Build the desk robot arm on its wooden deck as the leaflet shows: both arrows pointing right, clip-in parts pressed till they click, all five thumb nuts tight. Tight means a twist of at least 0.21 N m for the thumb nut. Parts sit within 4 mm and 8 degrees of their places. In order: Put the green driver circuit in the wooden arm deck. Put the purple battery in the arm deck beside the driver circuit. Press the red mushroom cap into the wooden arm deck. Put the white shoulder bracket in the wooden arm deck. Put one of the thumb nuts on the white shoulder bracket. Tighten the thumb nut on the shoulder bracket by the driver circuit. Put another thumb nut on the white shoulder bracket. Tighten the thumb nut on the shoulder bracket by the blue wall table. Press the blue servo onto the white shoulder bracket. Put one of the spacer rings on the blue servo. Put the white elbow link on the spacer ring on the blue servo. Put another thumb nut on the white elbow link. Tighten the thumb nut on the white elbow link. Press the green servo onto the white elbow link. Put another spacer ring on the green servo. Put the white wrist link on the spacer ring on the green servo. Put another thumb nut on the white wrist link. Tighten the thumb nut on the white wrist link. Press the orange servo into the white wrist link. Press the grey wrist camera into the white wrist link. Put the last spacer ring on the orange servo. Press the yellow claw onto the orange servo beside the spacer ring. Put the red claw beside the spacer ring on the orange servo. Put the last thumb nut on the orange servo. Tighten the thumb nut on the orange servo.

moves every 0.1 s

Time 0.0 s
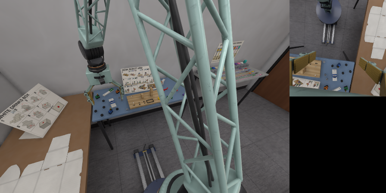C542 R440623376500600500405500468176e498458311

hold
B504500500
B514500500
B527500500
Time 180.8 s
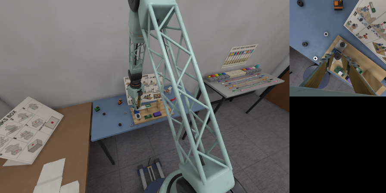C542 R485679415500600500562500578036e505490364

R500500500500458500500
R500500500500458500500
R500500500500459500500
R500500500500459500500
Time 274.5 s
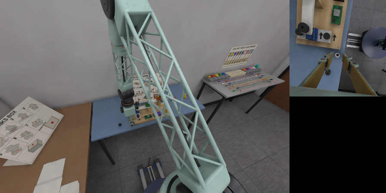C542 R473694381501600500533500405043e485494358

R500503500
hold
hold
hold
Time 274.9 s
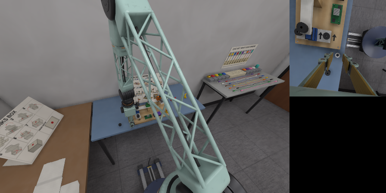C542 R473695381500600500532500405043e486495359

R500502500
R501505501
R501509501
R501511501
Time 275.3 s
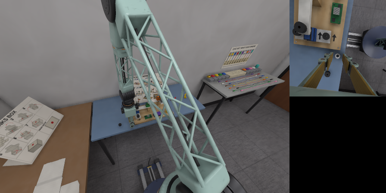C542 R473697381500600500532500405043e485496361

R500510500
R500507500
R500503500500500500500
hold
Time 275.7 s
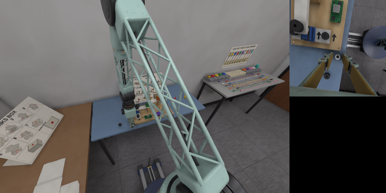C542 R473700381500600500532500405043e484499363

R500499500500500500460
R500499499500500500460
R500500499500500500460
hold
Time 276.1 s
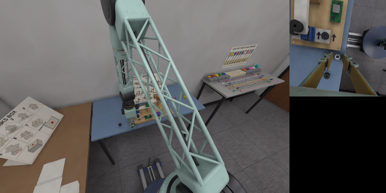C542 R473700381500600500532500405043e484499362

hold
hold
R500500500500500500460
hold
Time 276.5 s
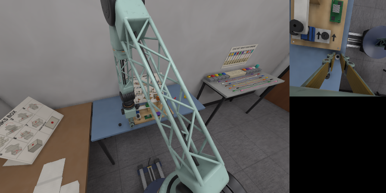C542 R473700381500600500532500405022e484499362

hold
hold
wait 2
R500490501
R501479502500501500500
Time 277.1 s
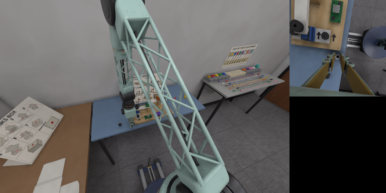C542 R473698381500600500532500405022e485498361

R508465505500505500500
R515457511500509500500
R525453519499514500500
R533456527499517499500
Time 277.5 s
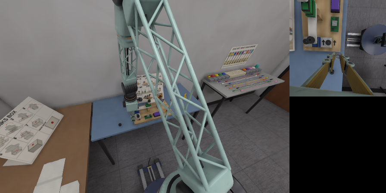C542 R479681386499600501520501402022e496484354

R539461532498519499500
R543465533499521499500
R545470535500522498500
R546472536501523498500
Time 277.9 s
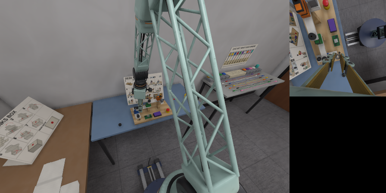C542 R496666399498600499490499400022e515475351

R546473537500523498500
R547474537500522498500
R547474537501522498500
R547474537501521498500
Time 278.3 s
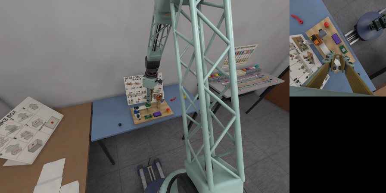C542 R516654414498600499458498409022e530472350

R547474537501519498500
R546477536500517498500
R542487532500513498500
R534498527501509498500
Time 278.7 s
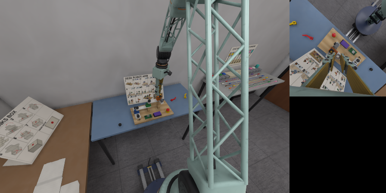C542 R534644429498600498437497422022e542472352

R520506517
R507508506
R501506501
R500504500
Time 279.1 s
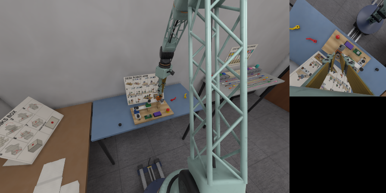C542 R539647433499600499434499425022e544474355

R500501500500500499500
hold
hold
hold
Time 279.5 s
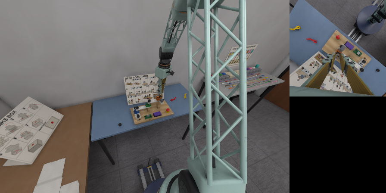C542 R539647433500600499434500425022e544474355

hold
R500502500
R500504500501501501500
R500505500
R500505499
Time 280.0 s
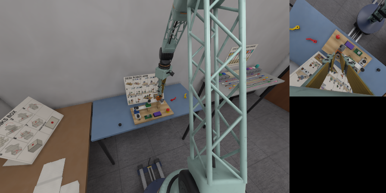C542 R539648433500600500434500425022e544475356

R500505499
R500505500
R500505500
R500505500
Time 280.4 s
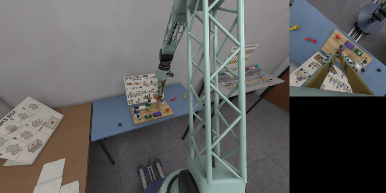C542 R539651433499600500434500425022e544476357

R500505500
R500505500
R500506500
R500506500
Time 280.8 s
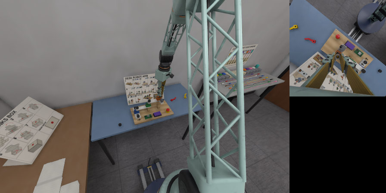C542 R539653433499600500434500425022e544477358

R500505500
R500504500
R500505500
R500505500
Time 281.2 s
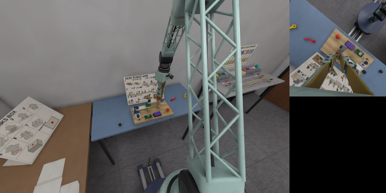C542 R539655433499600500434500425022e544478360

R500505501
R500504500
R500503500
hold
